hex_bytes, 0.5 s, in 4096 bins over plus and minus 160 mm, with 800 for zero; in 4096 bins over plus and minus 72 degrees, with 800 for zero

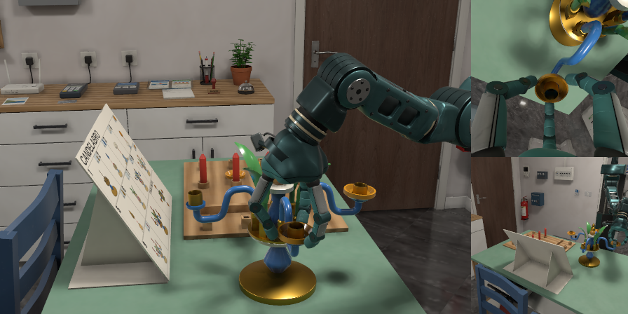R 87 379 757, 1 100 3, 100 -2 9, 55, tips 0 -32 152, 33 19 152, -31 18 152. Base. Camera 571, 0 32 95, 100 1 0

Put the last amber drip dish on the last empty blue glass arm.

8078056E38008008007EE80077480184D82A8007A9833801800800800
